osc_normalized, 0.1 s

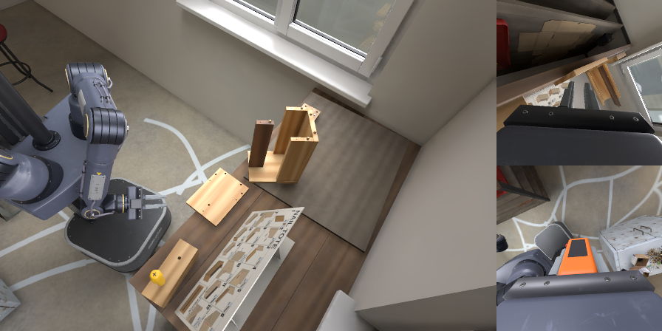R 102 -501 353, 0 0 -100, -50 -86 0, 42. L 438 -3 42, 75 58 -31, -38 77 51, 18. Base. Camera 809 -298 970, -14 52 -84, 92 39 9

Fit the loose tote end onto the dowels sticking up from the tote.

[0.000, 0.000, 0.000, 0.000, 0.000, 0.000, 0.42, 0.014, 0.029, -0.029, 0.170, 0.058, -0.068, 0.67, 0.000, 0.000, 0.000]
